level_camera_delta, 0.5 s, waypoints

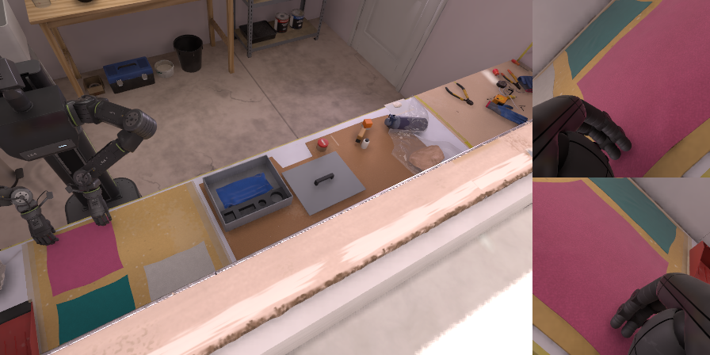R -759 1229 516, 4 100 1, 50 -1 -87, 28, tips 13 19 105, 18 59 106, 3 60 106, -11 61 102, -23 62 91. L -602 1229 594, -3 100 -2, -40 1 92, 28, tips 13 -19 104, 18 -59 105, 3 -60 105, -10 -60 102, -23 -62 92. Base. Camera 1248, 6 83 56, 100 -7 0

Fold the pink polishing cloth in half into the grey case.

R500507500500500500499t500499500i500500500m500501500r500502500l500501500 L500506500500500500499t500499500i501500500m500500500r500498500l500499500 B500499500
